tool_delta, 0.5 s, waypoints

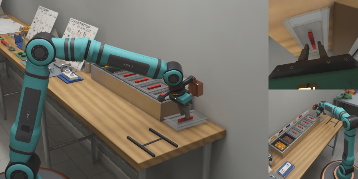R 227 732 1482, 30 94 17, -50 0 87, 30. Camera 782, 0 38 92, 100 1 0

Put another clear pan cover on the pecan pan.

R505500514500500501500
